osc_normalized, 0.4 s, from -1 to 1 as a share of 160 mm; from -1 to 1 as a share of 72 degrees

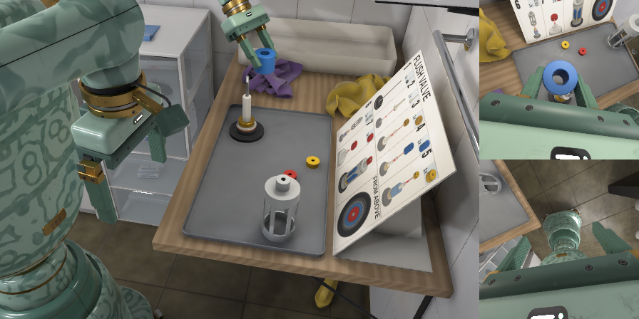R 409 -45 1123, 0 0 -100, 0 -100 0, 110. L 389 530 1020, 63 -23 -75, -36 -93 -2, 51. Base. Camera 683 -359 1503, -28 70 -65, 93 38 0

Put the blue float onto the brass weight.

[0.000, 0.000, 0.000, 0.000, 0.000, 0.000, -1.00, -0.176, -0.141, -0.008, -0.002, 0.001, -0.015, 0.25, 0.000, 0.000, 0.000]
